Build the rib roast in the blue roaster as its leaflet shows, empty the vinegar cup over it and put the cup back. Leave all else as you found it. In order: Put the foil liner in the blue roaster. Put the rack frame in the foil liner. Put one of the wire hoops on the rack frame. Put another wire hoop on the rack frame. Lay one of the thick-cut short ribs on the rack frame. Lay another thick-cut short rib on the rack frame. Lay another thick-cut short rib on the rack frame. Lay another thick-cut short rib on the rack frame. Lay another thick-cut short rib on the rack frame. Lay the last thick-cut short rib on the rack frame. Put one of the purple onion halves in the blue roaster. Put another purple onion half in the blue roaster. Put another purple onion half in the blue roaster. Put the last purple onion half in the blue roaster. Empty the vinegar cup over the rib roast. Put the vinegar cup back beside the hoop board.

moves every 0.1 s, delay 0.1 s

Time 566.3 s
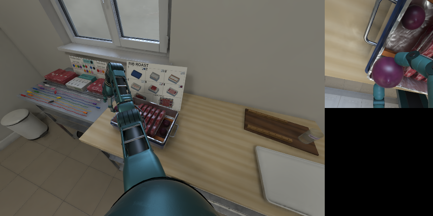C547 R431628373500598479586489449099t500398641i530517652m469518652e470592319 E500547

hold
hold
B500500500
B504500500
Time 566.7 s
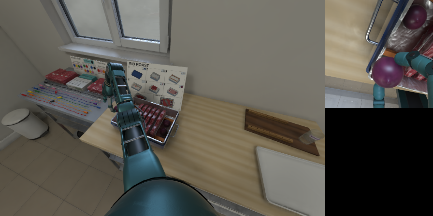C547 R431628373500598479586489449099t500398641i530517652m469518652e470592319 E500547

B510500500
B511500499
hold
hold
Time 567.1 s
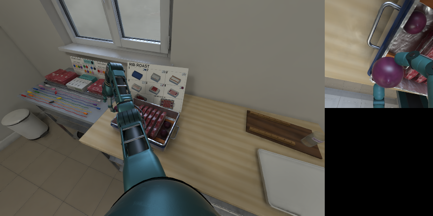C547 R431628373500598479586489449099t500398641i530517652m469518652e470592318 E500547

hold
hold
hold
hold
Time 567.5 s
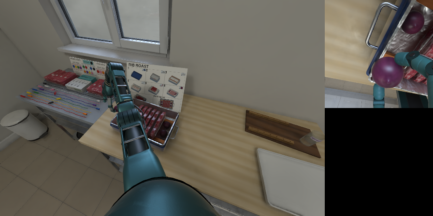C547 R431628373500598480586489449099t500398641i530517652m469518652e470592319 E500547

hold
hold
hold
hold
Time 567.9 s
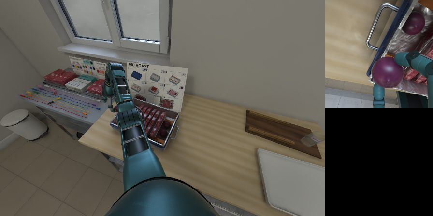C547 R431628373500598479586489449099t500398641i530517652m469518652e470592319 E500547

R495504504500502500500
R490508508500504500500
R488508509500504500500
R490506507501504501500
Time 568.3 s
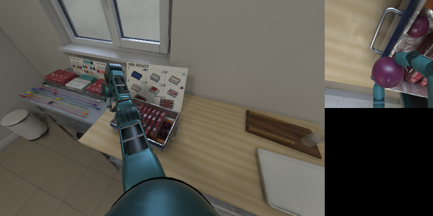C547 R428630375500598479584489446099t500398641i530517652m469518652e469590319 E500547

R494503504
hold
hold
hold
hold
